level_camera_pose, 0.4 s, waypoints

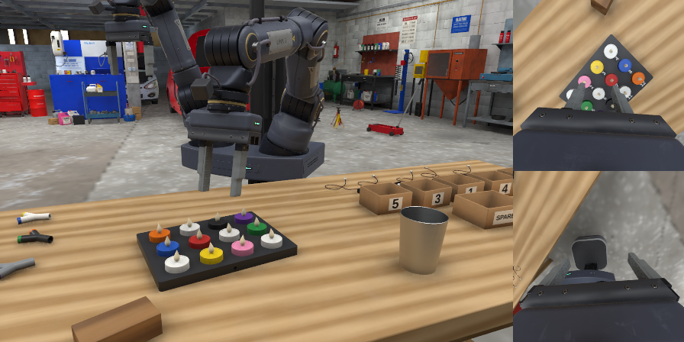R -329 16 1010, 0 100 0, -90 0 43, 110. L -60 193 576, -10 97 -21, -90 0 43, 50. Camera 318, 0 28 96, 100 0 0
R418504502500600500410500543110 L485548394490597479410500543050

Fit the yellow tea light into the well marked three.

L487545401490597480410500543050
